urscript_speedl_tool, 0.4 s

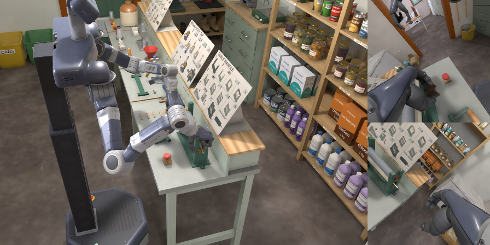R 85 922 1037, 0 100 0, 85 0 53, 40, tips 15 20 124, 23 74 125, 6 75 125, -10 40 66, -21 39 59. L -46 1036 1391, -12 99 -6, -41 1 91, 24, tips 15 -27 124, 24 -66 125, 6 -66 125, -10 -43 56, -22 -42 51. Base. Camera 1243, 1 61 79, 100 -2 0

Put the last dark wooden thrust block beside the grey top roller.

speedl(in_tool([0.000, 0.000, 0.000, 0.00, 0.00, 0.00]), a=5) # right
rq_move(149) # right
set_thumb([0.000, 0.000, 0.000]) # right
set_index([0.000, 0.000, 0.000]) # right
set_middle([0.000, 0.000, 0.000]) # right
set_ring([0.000, 0.000, 0.000]) # right
set_little([0.000, 0.000, 0.000]) # right
speedl(in_tool([-0.089, 0.073, -0.252, -0.03, 0.00, 0.11]), a=5) # left
rq_move(231) # left
set_thumb([0.000, 0.000, 0.000]) # left
set_index([0.000, 0.000, 0.000]) # left
set_middle([0.000, 0.000, 0.000]) # left
set_ring([0.000, 0.000, 0.000]) # left
set_little([0.000, 0.000, 0.000]) # left
set_base([0.000, 0.000, 0.000])
